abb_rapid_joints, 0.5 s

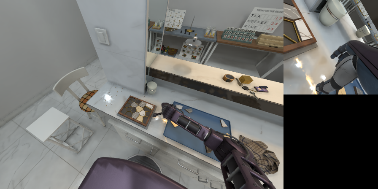R joints 48 22 -83 96 14 -68 60, 484 19 69, 6 -10 -99, 94 35 2, 44, tips 12 1 105, 13 77 105, 5 37 62, -9 35 55, -18 32 49. Torso joints 823. Base. Camera 120 29 687, 56 25 -79, 41 -91 0
MoveAbsJ [47.9,21.9,-82.9,96.2,14.2,-68.4,59.7], vmax, fine, tool0;
g_MoveTo 43.9;
Set_thumb [12.5,0.6,104.6];
Set_index [12.5,77.4,105.4];
Set_middle [5.3,36.8,62.1];
Set_ring [-8.6,34.8,54.5];
Set_little [-17.9,32.3,49.3];
Set_torso [822.6];
Set_base [0.0,0.0,0.0];

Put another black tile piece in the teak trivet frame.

MoveAbsJ [59.5,30.1,-99.7,101.6,18.4,-81.3,90.5], vmax, fine, tool0;
g_MoveTo 44.0;
Set_thumb [12.5,0.2,104.6];
Set_index [12.5,77.6,105.4];
Set_middle [5.3,36.8,61.6];
Set_ring [-8.6,33.6,55.7];
Set_little [-17.5,32.3,49.2];
